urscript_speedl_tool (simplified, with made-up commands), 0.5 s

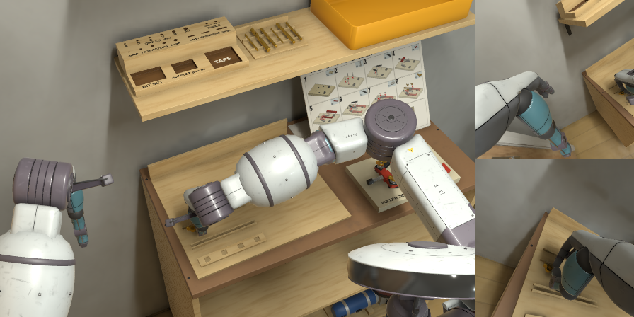R -128 1164 873, 1 100 0, -25 0 97, 0, tips 24 48 132, 28 67 135, 9 54 85. L -358 878 694, 0 100 0, 40 0 -92, 119, tips 22 14 152, 30 -130 154, 6 -130 154. Base. Camera 1195, -1 72 69, 100 2 0

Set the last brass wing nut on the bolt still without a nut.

right: speedl(in_tool([0.000, 0.000, -0.027, 0.00, 0.00, 0.00]), a=5)
right: rq_move(255)
right: set_thumb([0.000, 0.000, 0.000])
right: set_index([0.000, 0.000, 0.000])
right: set_middle([0.000, 0.000, -0.010])
left: speedl(in_tool([0.000, 0.000, 0.000, 0.00, 0.00, 0.00]), a=5)
left: rq_move(0)
left: set_thumb([0.000, 0.000, 0.000])
left: set_index([0.000, 0.000, 0.000])
left: set_middle([0.000, 0.000, 0.000])
set_base([0.000, 0.000, 0.000])
